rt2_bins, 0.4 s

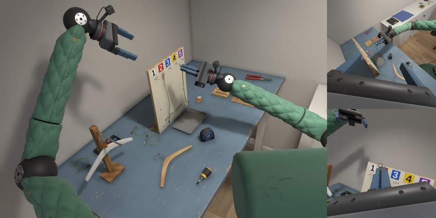R 888 -167 390, 58 75 33, 60 -66 45, 4. L 841 56 566, 5 -77 -63, -93 20 -31, 110. Base. Camera -14 202 891, 78 -21 -60, -35 -93 -13

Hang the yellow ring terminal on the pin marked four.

0 150 97 110 154 175 112 255 128 128 128 128 128 128 0 128 128 128
